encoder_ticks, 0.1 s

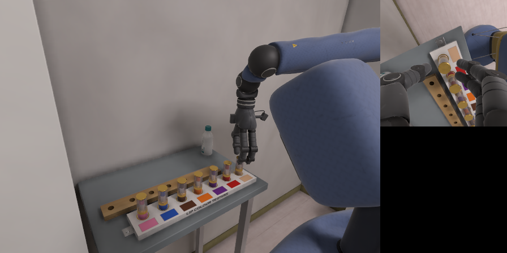R joints 154 40 -121 129 -71 47 10, 512 -192 99, -4 1 -100, -96 29 5, 52, tips 0 -38 177, 15 37 178, -15 37 178. Torso joints 318. Base. Camera -24 258 469, 85 -39 -37, -41 -91 2
3802,2501,669,3516,1241,2585,2165,52,0,-38,177,15,37,178,-15,37,178,318,0,0,2048

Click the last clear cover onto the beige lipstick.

3820,2496,678,3498,1219,2615,2147,55,0,-40,177,15,38,178,-15,38,178,318,0,0,2048
